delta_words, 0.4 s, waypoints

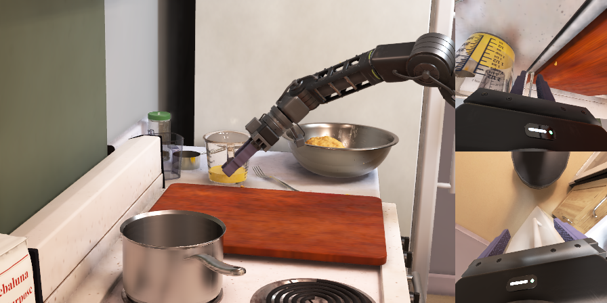R 736 414 2153, 0 100 0, -76 0 -65, 110. L 13 510 1786, -70 71 -9, 7 -6 -100, 27. Camera 1481, 1 25 97, 100 -2 0

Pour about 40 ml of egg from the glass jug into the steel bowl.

R right 0 L left 4 down 2 tipaway 0 close 27
